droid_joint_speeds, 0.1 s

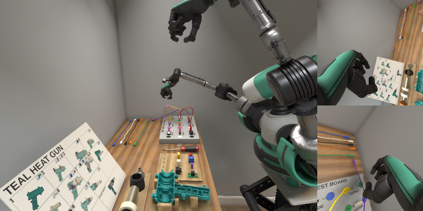R joints 134 70 -100 70 65 -86 37, 562 -591 199, -5 -7 -100, 72 -69 1, 12, tips 17 28 106, 17 66 108, 6 43 74, -10 40 66, -22 39 60. L joints 161 19 -81 44 102 -100 -14, 480 133 561, 34 20 -92, -72 68 -12, 13, tips 17 -27 107, 17 -66 107, 6 -44 75, -10 -40 66, -21 -39 59. Torso joints 176. Base. Camera 496 760 536, 9 -96 -27, -100 -8 -5

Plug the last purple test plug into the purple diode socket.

[-0.26, -0.28, 0.05, -0.55, 0.02, 0.22, 0.67, 0.87, 0.000, 0.000, 0.000, 0.000, 0.000, 0.000, 0.000, 0.000, 0.000, 0.000, 0.000, 0.000, 0.000, 0.000, 0.000, 0.00, 0.00, 0.00, 0.00, 0.00, 0.00, 0.00, 0.87, 0.000, 0.000, 0.000, 0.000, 0.000, 0.000, 0.000, 0.000, 0.000, 0.000, 0.000, 0.000, 0.000, 0.000, 0.000, 0.000, 0.000, 0.000, 0.00]
